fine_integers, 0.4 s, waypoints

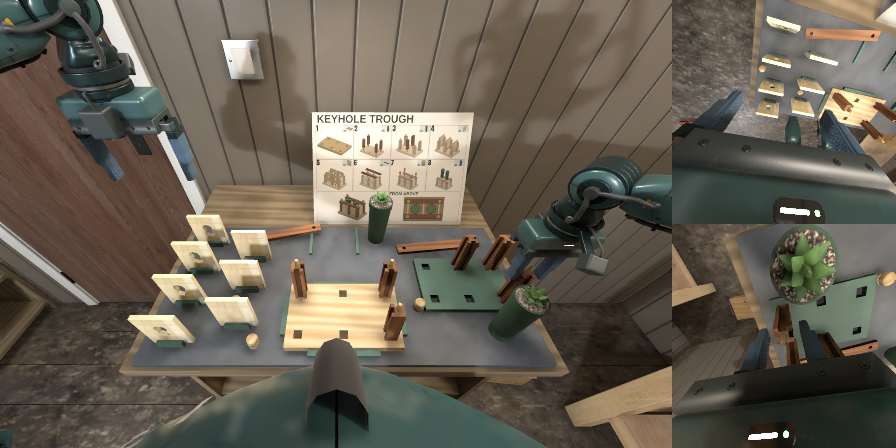R 411 -364 127, 0 0 -100, 0 100 0, 42. L 475 295 310, -1 0 -100, 0 -100 0, 110. Base. Head 0 45. Camera 111 0 556, 71 0 -71, 0 -100 0
41101,-36433,12676,-52,-31382,-21,4152,47540,29479,30998,31410,23,-128,11000,0,0,0,16,7853

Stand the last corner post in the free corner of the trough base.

41083,-36412,10874,-51,-31405,-17,4152,47537,29487,30997,31410,24,-128,11000,-25,17,-2,19,7850
